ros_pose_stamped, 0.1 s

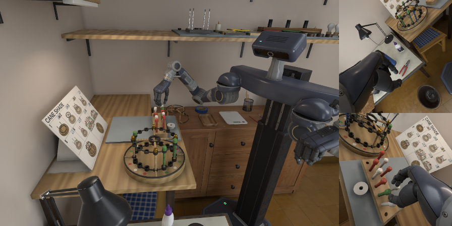R 337 -475 156, 1 0 -100, 97 26 1, 28, tips 15 25 124, 23 68 125, 7 68 126, -10 40 66, -22 39 59. L 248 298 232, 0 -1 -100, -82 57 0, 7, tips 15 -31 125, 15 -62 125, 6 -44 74, -10 -41 66, -21 -39 59. Base. Camera 892 497 639, -48 -76 -44, -85 52 3
right_pose: {position: {x: 0.3367, y: -0.4747, z: 0.1558}, orientation: {x: 0.609, y: 0.793, z: 0.003, w: 0.001}}
right_gripper: {position: 0.0278}
right_thumb: {thumb_x: 0.0150, thumb_y: 0.0253, thumb_z: 0.1242}
right_index: {index_x: 0.0233, index_y: 0.0677, index_z: 0.1250}
right_middle: {middle_x: 0.0066, middle_y: 0.0684, middle_z: 0.1257}
right_ring: {ring_x: -0.0098, ring_y: 0.0403, ring_z: 0.0658}
right_little: {little_x: -0.0216, little_y: 0.0388, little_z: 0.0590}
left_pose: {position: {x: 0.2475, y: 0.2983, z: 0.2317}, orientation: {x: 0.462, y: -0.887, z: 0.002, w: 0.002}}
left_gripper: {position: 0.0069}
left_thumb: {thumb_x: 0.0150, thumb_y: -0.0311, thumb_z: 0.1245}
left_index: {index_x: 0.0153, index_y: -0.0623, index_z: 0.1254}
left_middle: {middle_x: 0.0065, middle_y: -0.0436, middle_z: 0.0744}
left_ring: {ring_x: -0.0102, ring_y: -0.0405, ring_z: 0.0658}
left_little: {little_x: -0.0215, little_y: -0.0387, little_z: 0.0592}
base: {forward: 0.0000, left: 0.0000, turn_left: 0.000}

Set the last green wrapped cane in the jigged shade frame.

right_pose: {position: {x: 0.3358, y: -0.4759, z: 0.1530}, orientation: {x: 0.609, y: 0.793, z: 0.000, w: 0.000}}
right_gripper: {position: 0.0276}
right_thumb: {thumb_x: 0.0145, thumb_y: 0.0256, thumb_z: 0.1243}
right_index: {index_x: 0.0233, index_y: 0.0678, index_z: 0.1250}
right_middle: {middle_x: 0.0066, middle_y: 0.0685, middle_z: 0.1257}
right_ring: {ring_x: -0.0098, ring_y: 0.0403, ring_z: 0.0653}
right_little: {little_x: -0.0214, little_y: 0.0389, little_z: 0.0591}
left_pose: {position: {x: 0.2480, y: 0.2986, z: 0.2315}, orientation: {x: 0.462, y: -0.887, z: 0.003, w: 0.002}}
left_gripper: {position: 0.0067}
left_thumb: {thumb_x: 0.0150, thumb_y: -0.0316, thumb_z: 0.1249}
left_index: {index_x: 0.0148, index_y: -0.0626, index_z: 0.1254}
left_middle: {middle_x: 0.0065, middle_y: -0.0437, middle_z: 0.0745}
left_ring: {ring_x: -0.0103, ring_y: -0.0408, ring_z: 0.0656}
left_little: {little_x: -0.0212, little_y: -0.0388, little_z: 0.0592}
